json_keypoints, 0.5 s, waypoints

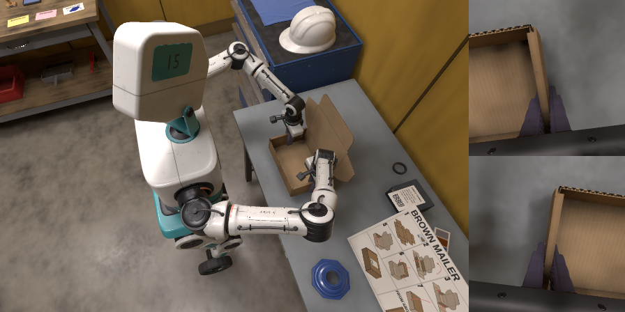R 495 -137 803, 1 0 -100, -1 100 0, 10. L 496 113 796, 2 0 -100, -1 100 0, 9. Base. Camera 107 -506 1928, 10 48 -87, 96 -29 -6
{"right": {"points": [493.9, -136.4, 923.5, 494.9, -151.8, 803.5, 494.6, -122.1, 803.4]}, "left": {"points": [494.0, 113.5, 916.2, 495.9, 127.6, 796.2, 496.1, 98.7, 796.3]}, "base": [0.0, 0.0, 0.000]}

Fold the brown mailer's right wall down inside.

{"right": {"points": [496.3, -135.9, 899.0, 496.3, -145.7, 778.9, 496.3, -125.7, 779.0]}, "left": {"points": [493.9, 114.9, 899.8, 494.1, 124.9, 779.8, 494.1, 104.9, 779.8]}, "base": [0.0, 0.1, 0.001]}
